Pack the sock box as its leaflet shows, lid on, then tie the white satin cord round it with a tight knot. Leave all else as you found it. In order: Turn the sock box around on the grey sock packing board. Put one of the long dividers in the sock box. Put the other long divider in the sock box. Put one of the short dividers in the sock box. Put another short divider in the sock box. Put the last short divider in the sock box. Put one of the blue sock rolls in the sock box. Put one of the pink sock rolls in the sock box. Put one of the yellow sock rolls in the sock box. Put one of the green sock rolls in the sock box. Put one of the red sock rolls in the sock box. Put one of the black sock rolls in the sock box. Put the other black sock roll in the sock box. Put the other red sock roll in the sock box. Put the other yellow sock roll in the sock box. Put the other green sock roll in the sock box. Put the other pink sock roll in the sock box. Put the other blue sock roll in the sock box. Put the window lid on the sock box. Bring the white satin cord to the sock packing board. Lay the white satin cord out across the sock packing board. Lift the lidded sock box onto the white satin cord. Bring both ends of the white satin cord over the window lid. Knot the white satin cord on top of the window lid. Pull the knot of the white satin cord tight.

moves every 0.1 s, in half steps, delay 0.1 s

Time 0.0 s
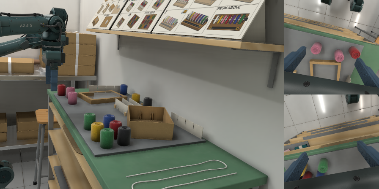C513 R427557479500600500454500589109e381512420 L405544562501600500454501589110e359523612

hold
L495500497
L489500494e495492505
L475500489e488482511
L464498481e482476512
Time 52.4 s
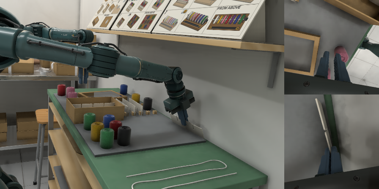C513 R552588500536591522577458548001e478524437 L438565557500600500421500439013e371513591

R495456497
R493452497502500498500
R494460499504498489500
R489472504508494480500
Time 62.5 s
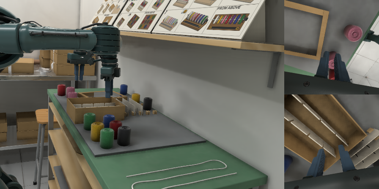C513 R474572525507600503515496599034e477510448 L428565575500600500421500439013e357513597

R526500527507536495500
R523502526509536494500
R523504526509536494500
R525504526509534494500
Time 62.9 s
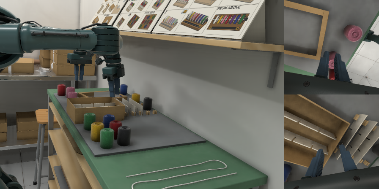C513 R479572531512599507540489591035e476511452 L428565575500600500421500439013e357513597

R526506527509534494500e494496522
R524506528509536496500
R524504528510536498500
R523506526510536498500
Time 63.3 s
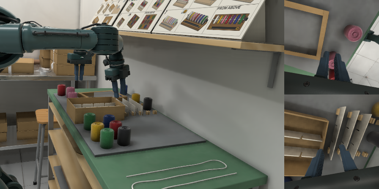C513 R484574537518598509562482576035e475511457 L428565575500600500421500439013e357513597

R523506526508534500500
R521506524505532507500
R516506521500530512500
R511506516494524520500
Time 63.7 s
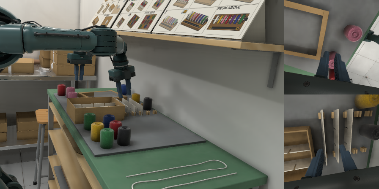C513 R489575541518598510578480559035e473512461 L428565575500600500421500439013e357513597

R506504511491518524500
R504502507492514520500
R503502505494508513500
R500500502497504507500
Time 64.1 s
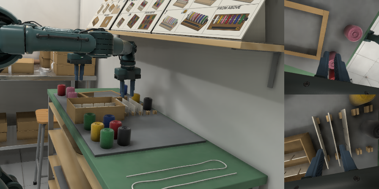C513 R490576544504600502588495547035e469515470 L428565575500600500421500439013e357513597

R500500500
hold
R500500500500500500500
R498500500500500500480
R491506498
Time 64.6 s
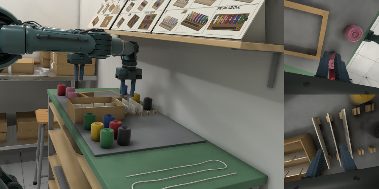C513 R490576544501600501589499545031e468515472 L428565575500600500421500439013e357513597

R482512491500498500500
R475518489498498502500
R473522489498498502500
R480532492
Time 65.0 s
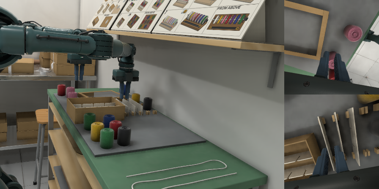C513 R486579543500600500589500546015e469516469 L428565575500600500421500439013e357513597

R493540495
R498538500
R500528502
R500516500
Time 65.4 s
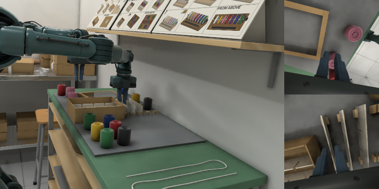C513 R484587542500600500588500547015e470520468 L428565575500600500421500439013e357513597

hold
hold
R500498500500500500485
hold
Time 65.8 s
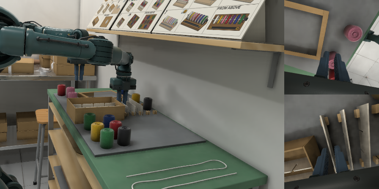C513 R484587542500600500588500547011e470521468 L428565575500600500421500439013e357513597

hold
hold
hold
hold
R500488500
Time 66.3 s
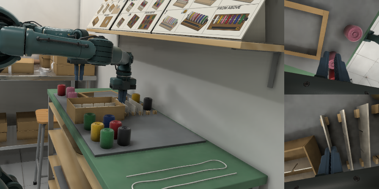C513 R484587542500600500588500547001e470520468 L428565575500600500421500439013e357513597

R500476500
R500464500502500498500
R500462498503500493500
R499468496507500482500
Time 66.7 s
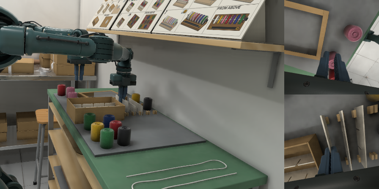C513 R485582542501600501588499547001e470518468 L428565575500600500421500439013e357513597

R496474493511500475500
R483460477512500479500
R469442459508500488500
R456450441500500498500 L500500500
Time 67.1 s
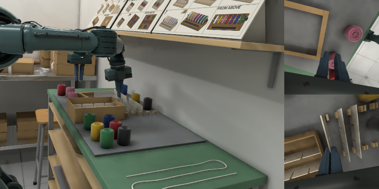C513 R481572537517598509587481546001e475510456 L428565575500600500421500439013e357513597

R448470433494500509500
R451494440491500516500
R462508454488500521500
R474512473488500521500
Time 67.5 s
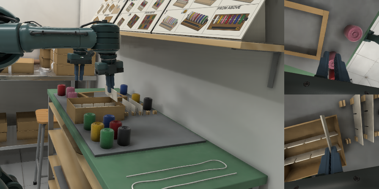C513 R472569525508600504588491547001e477509447 L428565575500600500421500439013e357513597

R487506486491500516500
R495502495
hold
hold
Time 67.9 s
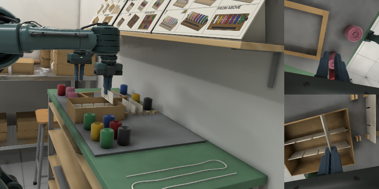C513 R470570523501600500588499547001e477510447 L428565575500600500421500439013e357513597

hold
R500500500498498500500
R502500500493498497500
R502502500491500496500
R504504499491500496500
